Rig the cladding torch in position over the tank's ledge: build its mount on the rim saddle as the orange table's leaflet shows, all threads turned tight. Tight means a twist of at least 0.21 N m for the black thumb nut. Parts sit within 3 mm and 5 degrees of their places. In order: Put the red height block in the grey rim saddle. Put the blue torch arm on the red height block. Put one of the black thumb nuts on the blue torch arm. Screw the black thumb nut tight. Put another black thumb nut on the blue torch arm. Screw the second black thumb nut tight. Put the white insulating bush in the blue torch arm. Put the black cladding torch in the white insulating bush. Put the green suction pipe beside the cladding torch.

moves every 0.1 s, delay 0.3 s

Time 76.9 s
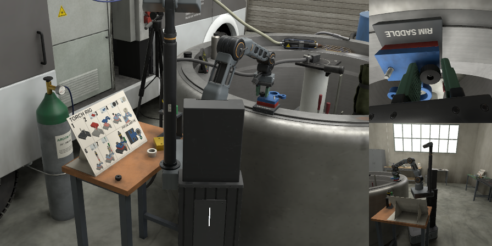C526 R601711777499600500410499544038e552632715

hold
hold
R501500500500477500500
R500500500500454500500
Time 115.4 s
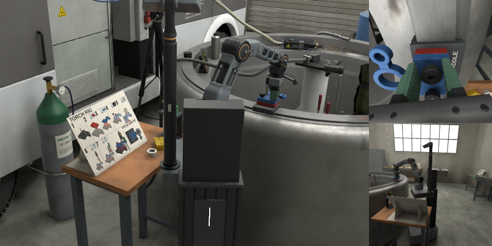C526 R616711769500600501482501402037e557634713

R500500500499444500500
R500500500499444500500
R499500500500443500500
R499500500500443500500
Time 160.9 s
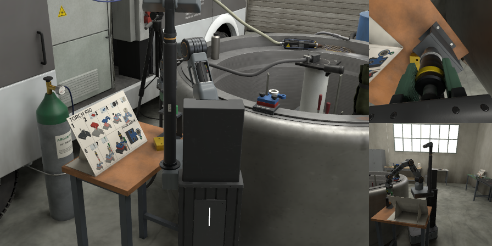C526 R478727801492599512589501546037e513637727

R500487499
R500474500
R500461500
R500456500
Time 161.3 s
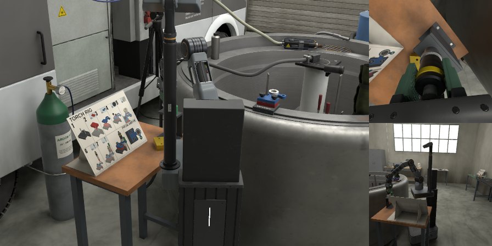C526 R478726801493599512589501546037e513637727

R500452500
R503452500
R516454502500502500500
R531458505500505500500
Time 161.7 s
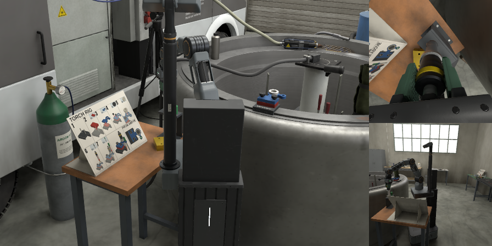C526 R478708801493599512589501546037e515633722

R544464507500506500500
R550469506500505500500
R552474505501505500500
R553476505501506500500
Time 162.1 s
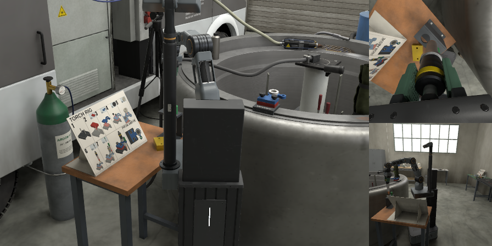C526 R492689804493599512592501540037e520631718

R555478504500506499500
R555478503500505499500
R555479502500505500500
R555480501500505500500
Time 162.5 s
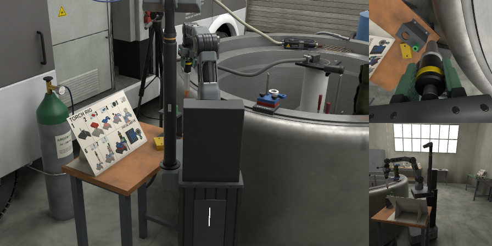C526 R512681806494599513594501534037e526630716

R556482500500506500500
R557482498501506499500
R557483495501505499500
R556483494500505500500
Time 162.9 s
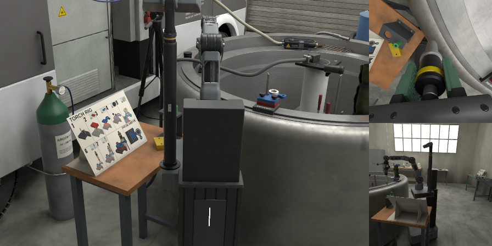C526 R535673808495599513596501526037e532630717

R556484493500506500500
R555485491500506500500
R556486488500506499500
R556487487500505499500
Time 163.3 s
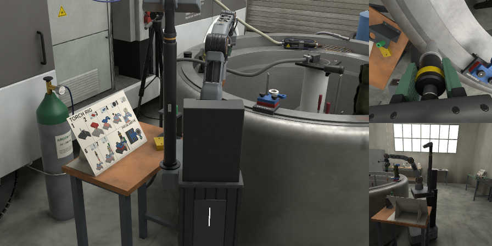C526 R559666806496599514598501519037e539631719

R555489486500505500500
R554489484501505500500
R554490482501506499500
R554492481500506499500
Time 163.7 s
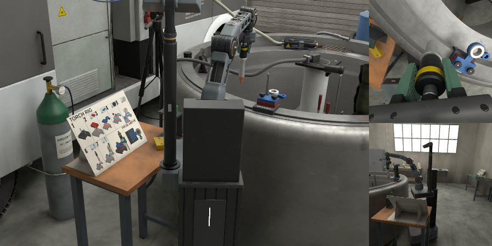C526 R585661801497599514599501510037e547634722

R553497480500505500500
R550501481500505500500
R539506484500504500500
R526510489500503500500
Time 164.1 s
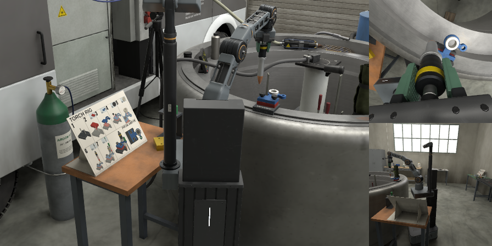C526 R606659795499599514600501503037e559640725

R513509494
R504504498
hold
hold
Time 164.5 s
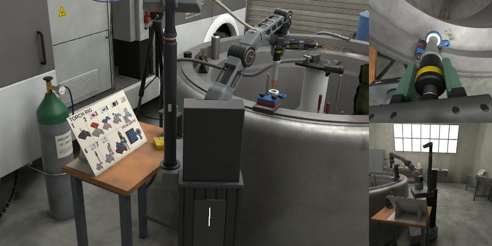C526 R619663790499599514600501499037e565643725

hold
hold
hold
R499499499
hold
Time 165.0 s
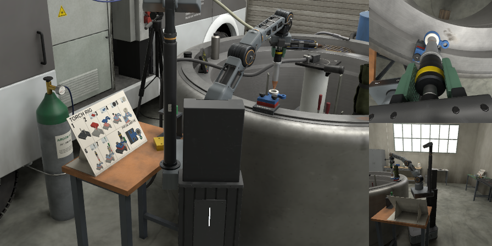C526 R619663791499599514600501499037e565643725

R499498499
hold
R499498500
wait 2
R499502499501500499500
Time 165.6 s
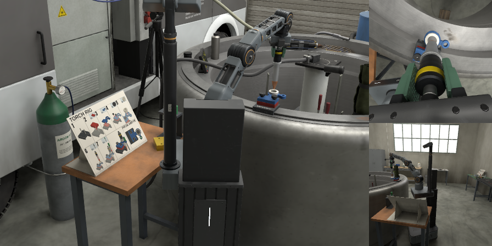C526 R618663791499599514600501499037e565643725

R499506499
R499507499
R499509500
R500516500
R499523499
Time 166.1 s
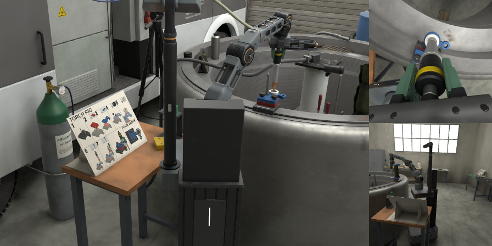C526 R618665790500599515600500499037e563641723

R499527499
R500528499
R500528500
R500528500
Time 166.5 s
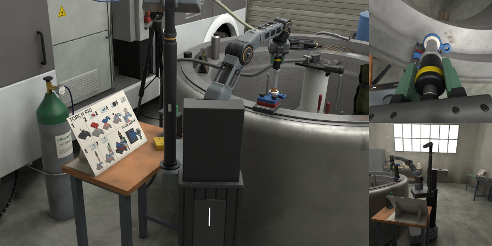C526 R618677790500599515600500499037e561639721

R499528499
R499527499
R499527499
R500526499
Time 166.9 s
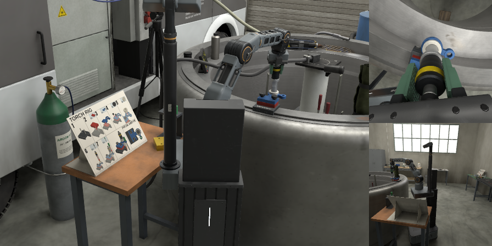C526 R618690791500599516600500498037e561638721

R500517499
R500507499
R499500500
hold
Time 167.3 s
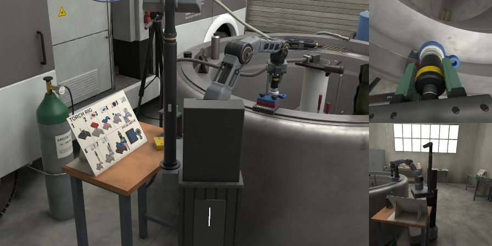C526 R618699790500599515600500498037e561639721

hold
hold
R500500500500500500512
hold
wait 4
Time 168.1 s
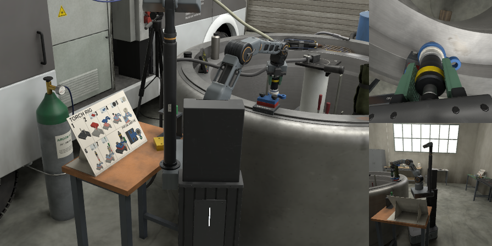C526 R618699790500599515600500498037e561639721

R500497500
R500489500
R500480500
R500473499
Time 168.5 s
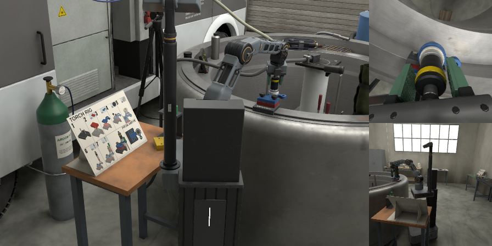C526 R618699791500599515600500498049e561639721

R493467500
R481462501
R467467503500499500489
R455480504501498500500
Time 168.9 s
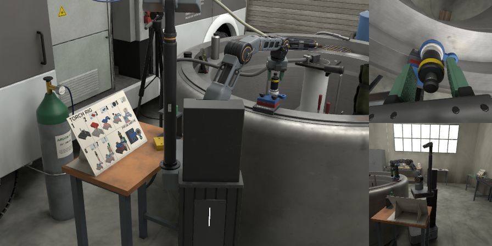C526 R618690790500599515600500498049e560638720

R447493504501496500500
R444501504501496501500
R445506504501496501500
R446509504501496501500
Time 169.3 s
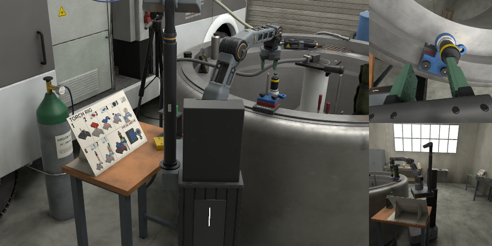C526 R603679791500599516600500500049e550632715

R446512504501496501500
R447514504501496501500
R447516504501495501500
R448516504501495500500
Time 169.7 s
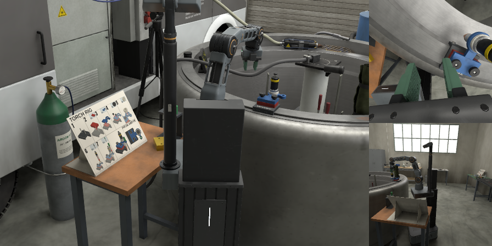C526 R579682792499598518600500506038e540627707

R448517504501496500500
R448519504502496501500
R449520503502496501500
R450521503501496501500
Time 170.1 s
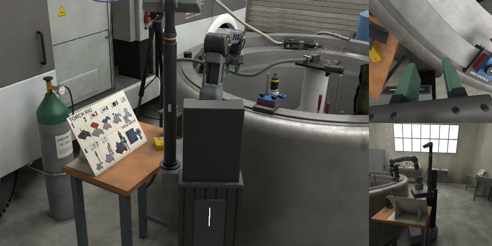C526 R557689792498598519599500513038e534626703

R450521503501496501500
R449523504501496501500
R450524504502495500500
R451525503502495500500
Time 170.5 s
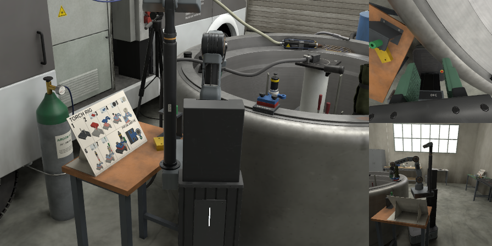C526 R533698793496598521598501519038e531625702

R452527503501496501500
R453528504501496501500
R455530504501496501500
R458531504501497500500
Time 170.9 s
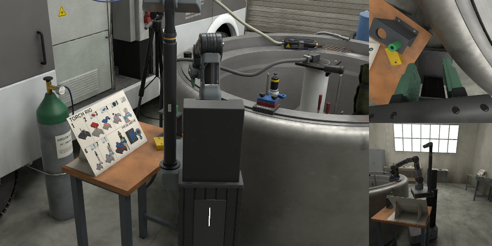C526 R514708793495597522597500524038e527626706

R465531503501498500500
R476528502
R487521501
R495511501
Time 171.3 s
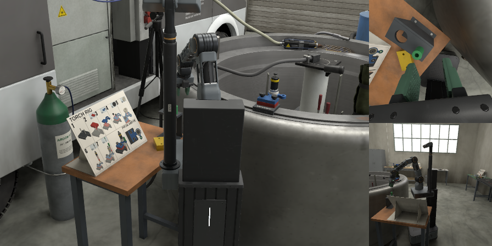C526 R496720794494597523596500529038e521629714

R499504501
hold
hold
hold
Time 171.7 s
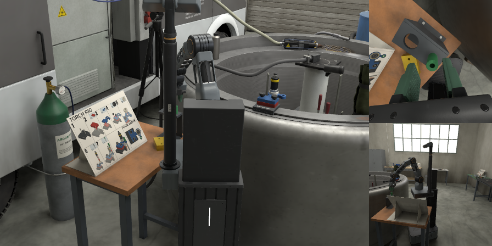C526 R491728794493597523596500529038e519631718

R500500500
hold
R501500500
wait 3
R500507500500500501500
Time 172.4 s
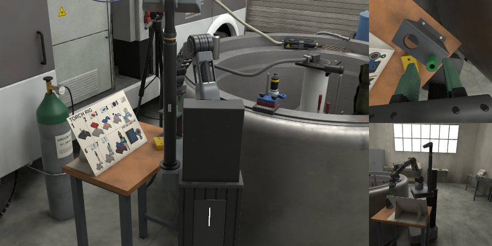C526 R491728794493597523596500529038e519631718

R501515500
R501521500
R500522500
R500519500
R500512500
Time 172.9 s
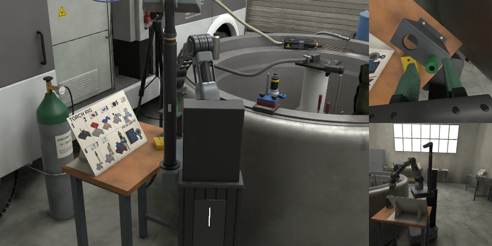C526 R491732794492597523596501529038e518632720

R501506500
hold
hold
R500499500500500500462
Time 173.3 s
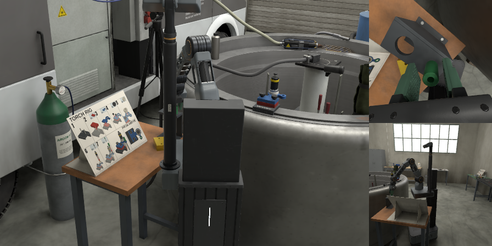C526 R491739794492597523596501529038e517634724

hold
hold
hold
hold
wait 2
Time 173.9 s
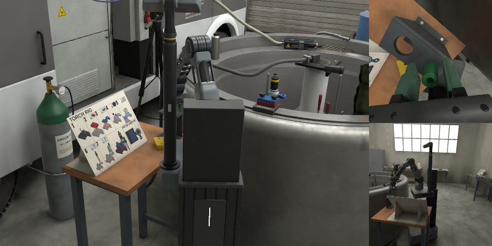C526 R491739794492597523596501529036e517634723

hold
hold
R500496500
R500491500
R500482500
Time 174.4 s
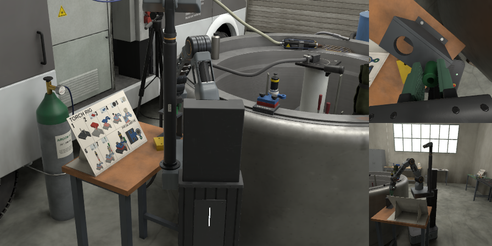C526 R491739794492597523596501529023e517634723

R500477500
R500483500
hold
hold
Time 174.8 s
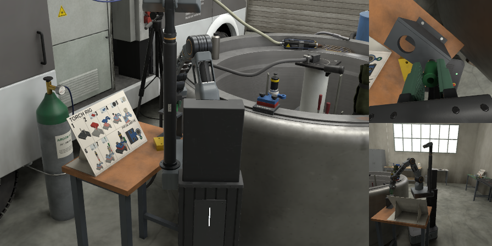C526 R491732794492597523596501529023e518632720

R500500500
R500498500
R500489500
R500478500
R500467500
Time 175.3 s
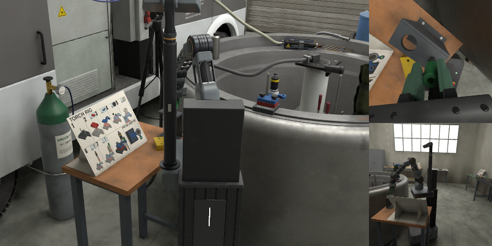C526 R491731794492597523596501529023e519632719

R500460500
R500456500
R503456498
R513457491
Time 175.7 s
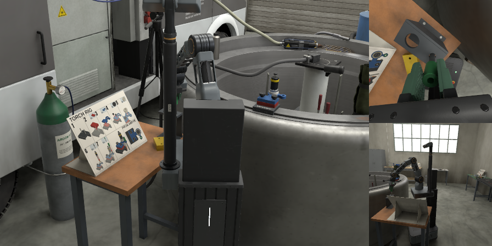C526 R491720794492597523596501529023e521629713

R525459483
R535465476
R540471473
R543476473
